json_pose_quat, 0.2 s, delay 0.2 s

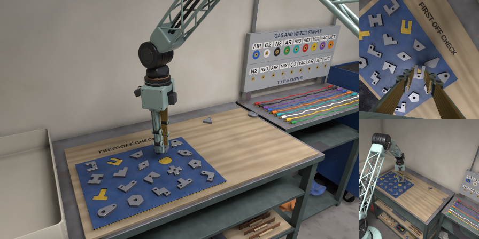R 332 -801 946, -2 2 -100, -74 -67 0, 37. Base. Camera 714 -21 1485, -45 -77 -45, -86 51 0
{"arm": {"position": [0.332, -0.801, 0.946], "rotation": [0.004, -0.914, 0.406, 0.014], "gripper": 0.037}, "base": [0.000, 0.000, 0.000]}

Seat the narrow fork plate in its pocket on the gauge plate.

{"arm": {"position": [0.445, -0.852, 0.945], "rotation": [0.000, -0.914, 0.406, 0.002], "gripper": 0.029}}
